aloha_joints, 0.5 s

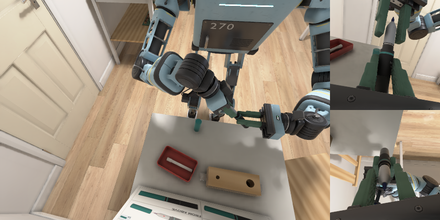R joints 74 19 -37 109 -106 92 138, 474 -8 148, 1 67 -74, -96 -21 -19, 29. L joints 53 31 -35 99 -61 56 -75, 475 37 109, -1 -100 -3, -100 1 -1, 22. Torso joints 398. Base. Camera 788 -142 614, -51 -15 -85, -18 98 -6
[0.931, 0.533, -0.616, 1.721, -1.060, 0.982, -1.301, 0.20, 1.284, 0.329, -0.651, 1.901, -1.855, 1.600, 2.406, 0.26, 0.398, 0.000, 0.000, 0.000]

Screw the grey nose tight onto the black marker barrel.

[0.931, 0.533, -0.616, 1.721, -1.060, 0.981, -1.301, 0.00, 1.341, 0.396, -0.741, 1.903, -1.797, 1.506, 1.340, 0.26, 0.398, 0.000, 0.000, 0.000]
